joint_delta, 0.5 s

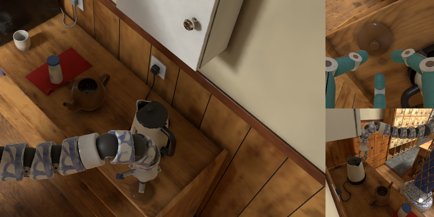R joints -4 19 25 9 -152 34 109, 775 -566 110, 5 4 -100, 79 60 7, 39, tips 0 -28 147, 24 14 147, -24 14 146. Torso joints 706. Camera 328 -906 1459, 44 31 -84, 69 -71 10

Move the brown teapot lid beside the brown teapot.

R511508484497437503487499t500500500i500500500m500500500
